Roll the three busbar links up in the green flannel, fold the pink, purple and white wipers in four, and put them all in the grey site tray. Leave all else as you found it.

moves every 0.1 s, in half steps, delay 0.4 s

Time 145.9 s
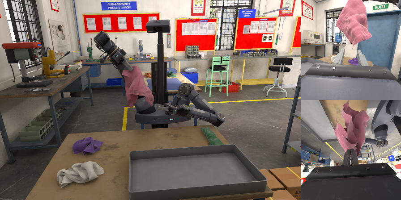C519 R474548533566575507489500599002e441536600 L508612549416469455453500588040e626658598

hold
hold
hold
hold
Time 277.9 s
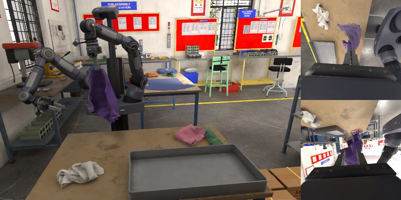C519 R364606528595531494507500600035e325528580 L424546527509600501492500600002e467515582

R512496497499496496500 L502500500502534501500
R514494497499496496500 L502498500502536501500e494502499
R516494498501496496500 L501498498502538501500
R514496499501496496500 L501498498502538501500
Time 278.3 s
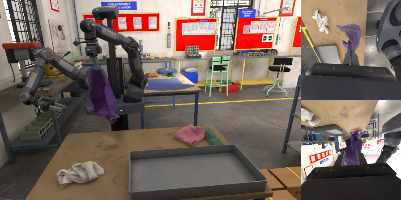C519 R365605528596529495505500600035e325529579 L424545526509600501507499600002e467516581

R514496497499496496500 L501498498502540501500
R516496496499496496500 L501500498502540501500e493502498
R516494496499496496500 L501500498502540501500
R516494496499496496500 L501498498502540501500
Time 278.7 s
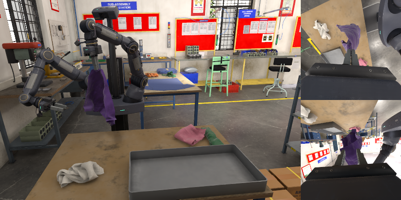C519 R368604526597526499502500600035e325530578 L424545526508600500534497594002e467516581

R514494497501496496500 L501498498502538501500e493504498
R514496499501496496500 L501498498502538501500
R512496499499496496500 L501498498502534501500
R512494497499496496500 L501498498502532501500e492502500
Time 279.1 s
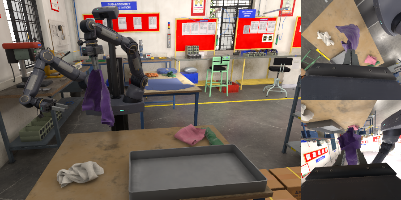C519 R371604525597523501499500600035e325532576 L424546524507600500559496581002e466517580

R512496497 L502500500500528502500
R512496499500498498500 L500498500500528502500
R511496502500498498500 L504498501500522500500e493502498
R508496500500498498505 L504498499502518500500
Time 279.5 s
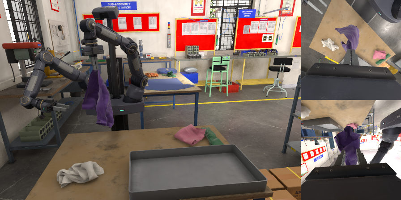C519 R373603524598520504496500600035e325533574 L424545523506600500576495564002e465517579

R504498501500498498500 L502498501500512500500
R504498501 L500500502500508502500
hold
L503498503500502500500
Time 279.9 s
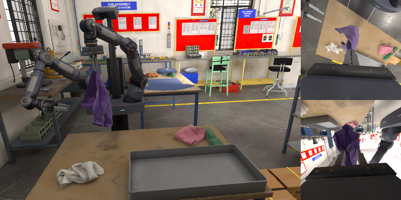C519 R375603524598518506494500600035e326534573 L423545523506600500588495548002e464517580

hold
hold
hold
hold
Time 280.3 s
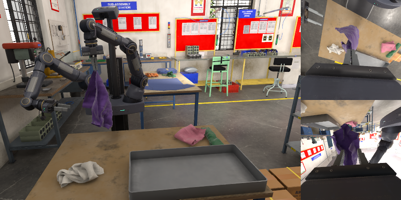C519 R376603523598517507493500600040e326535572 L423546522505600500591495541002e464517580

hold
hold
L503500503
hold
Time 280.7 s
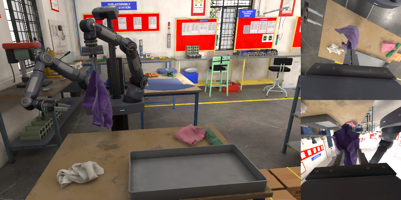C519 R376603523598517507493500600040e326535572 L423545522506600500591495540002e464517580

hold
hold
hold
hold
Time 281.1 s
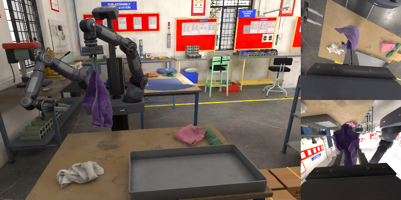C519 R376603523598517507493500600040e326535572 L423545522506600500591495541002e464517580

hold
hold
hold
hold
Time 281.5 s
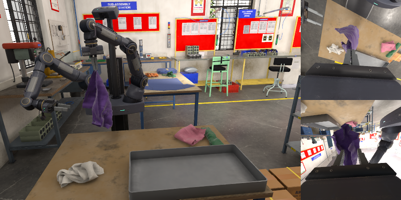C519 R376603523598517507493500600040e326535572 L424546522506600500591495541002e464517580

R509496502500498500500
R515494501500496500500
R527492500500494498500
R534490498501492498500
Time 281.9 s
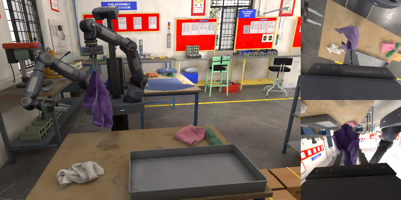C519 R376603523598517507493500600040e326535572 L424546522506600500591495541002e464517580

R541488498501490498500
R543488498500488498500
R543488498500488498500
R538488497500490498500
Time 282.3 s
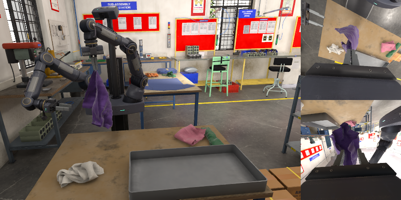C519 R378602523598517509490500600040e326535571 L424546522506600500591495541002e464517580

R531490499500494498500
R521494501500496498500
R513496501
hold
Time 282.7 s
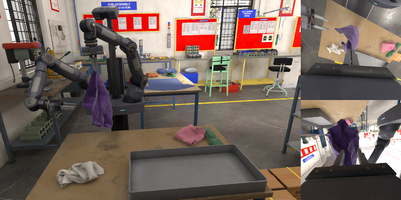C519 R387600522597515518482500598040e329536568 L424546522506600500591495541002e464517580

hold
R501498504
R503498503
R514498505
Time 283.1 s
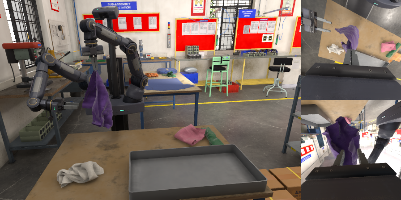C519 R391599521597514521479500598040e331536566 L424546522506600500591495541002e464517580

R526500506
R541500509
R550500511
R548500511
R537500508
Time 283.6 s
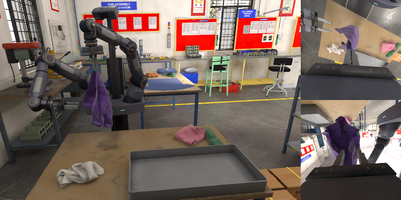C519 R392599522597514521479500598040e331536566 L423546522506600500591495541002e464517580

R520500505
hold
hold
hold
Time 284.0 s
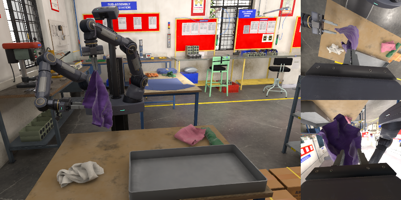C519 R401599523597513521479500598040e333535565 L424546522506600500591495541002e464517580

R500498502500500500460
hold
hold
hold
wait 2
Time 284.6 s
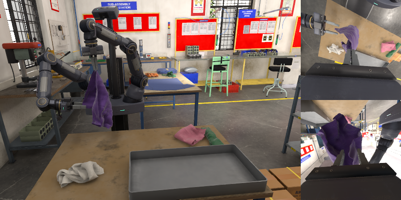C519 R403599523597514521479500598040e334535565 L423546522506600500591495541002e464517580

hold
hold
hold
hold
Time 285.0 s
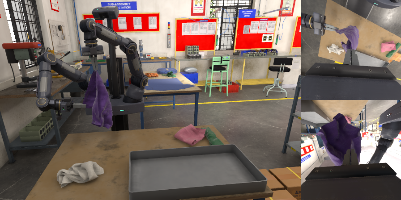C519 R403599523597513521479500598002e334535565 L424546522506600500591495541002e464517580

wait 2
R496498501499500504500 L501500504500496502500
R489494498498500509500 L501502504501492504500
R477490497497502513500 L501504504499486506500
R468486495496502517500 L500506502498482509500
R457482494495502524500 L500508500498476511500
R453478491494502528500 L498508500499472513500
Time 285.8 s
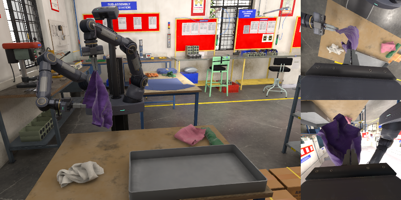C519 R402599523597515521479500598002e334535565 L423546522505600501590495542002e464517580

R448476490495502530500 L498510500499468515500
R448476490495502530500 L496510501499468515500e517490512
R451478491494502528500 L496510499501470514500
R451478491494502528500 L494510499501472514500
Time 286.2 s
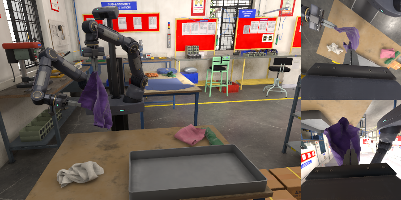C519 R394596522594529519480500598002e335529569 L423547522499600501584501555002e467516581

R454478490494502528500 L496510499501472514500
R461478491496502526500 L494510499501472512500
R459476493495504524500 L492510500501472514500
R459476491495504524500 L487510499503474514500
